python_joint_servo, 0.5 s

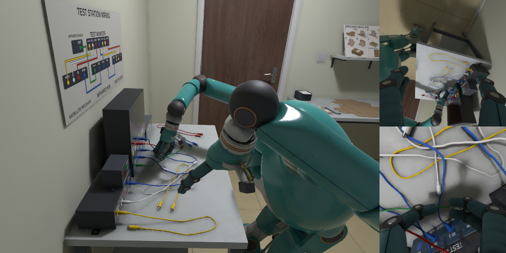R joints 118 62 -85 112 85 -77 21, 520 -116 68, 23 0 -97, 53 84 13, 20, tips 0 -19 130, 12 18 130, -12 18 130. L joints 144 123 -85 109 -48 102 44, 350 386 298, 12 -41 -90, 96 26 1, 126, tips 0 75 145, 12 -74 147, -12 -74 147. Torso joints 383. Base. Camera 418 820 613, -1 -92 -38, -100 0 4
right.servo_j([2.056, 1.074, -1.491, 1.954, 1.476, -1.340, 0.370])
right.gripper.move(0.020)
right.move_thumb(0.000, -0.019, 0.130)
right.move_index(0.012, 0.018, 0.130)
right.move_middle(-0.012, 0.018, 0.130)
left.servo_j([2.513, 2.142, -1.477, 1.911, -0.843, 1.783, 0.765])
left.gripper.move(0.126)
left.move_thumb(0.000, 0.075, 0.145)
left.move_index(0.012, -0.074, 0.147)
left.move_middle(-0.012, -0.074, 0.147)
torso.move(0.383)
base.move(0.000, 0.000, 0.000)

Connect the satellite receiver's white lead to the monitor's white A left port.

right.servo_j([2.047, 1.085, -1.492, 2.010, 1.460, -1.342, 0.416])
right.move_index(0.012, 0.019, 0.131)
left.servo_j([2.514, 2.143, -1.476, 1.911, -0.843, 1.783, 0.766])
